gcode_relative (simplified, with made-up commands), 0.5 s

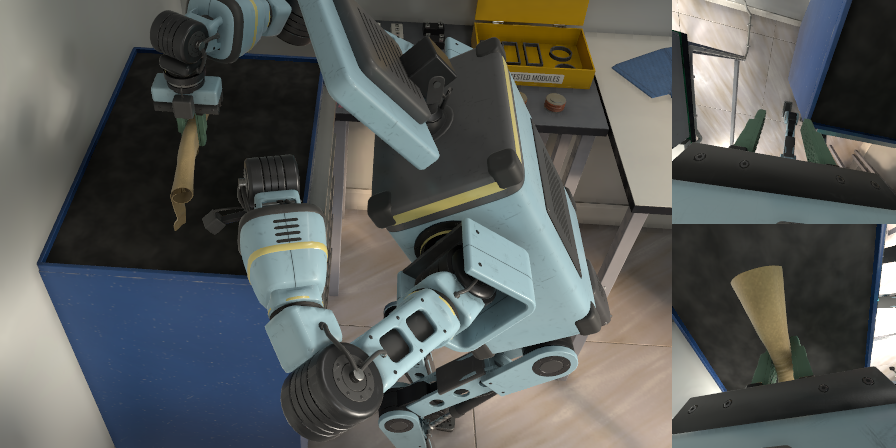R 540 -29 1101, 0 0 -100, -100 -1 0, 19. L 367 237 1052, 5 1 -100, 1 -100 -1, 50. Base. Camera 231 959 1961, 3 -68 -73, -100 -7 3

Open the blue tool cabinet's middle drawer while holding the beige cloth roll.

T1 G91 G1 X0.0 Y0.0 Z0.0 A0.0 B0.0 C0.0 S10.0
M100 (base) -20.4 -4.4 0.1
